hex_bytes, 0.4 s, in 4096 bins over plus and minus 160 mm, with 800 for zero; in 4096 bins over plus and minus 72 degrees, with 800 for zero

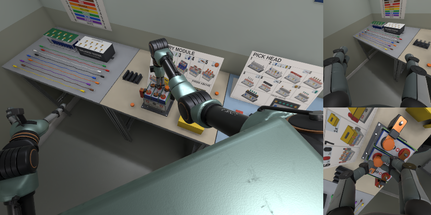R -12 637 543, 0 100 0, 18 0 -98, 16, tips 0 -16 146, 12 17 147, -12 16 147. L -445 452 262, -40 37 84, 91 25 32, 126, tips 0 75 145, 12 -74 147, -12 -74 147. Base. Camera 800, 0 86 51, 100 0 0

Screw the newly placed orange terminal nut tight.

80F8068037FD800BD7FEE800800800800800800800800800800800800800800800000800800800800800800800800800800800800
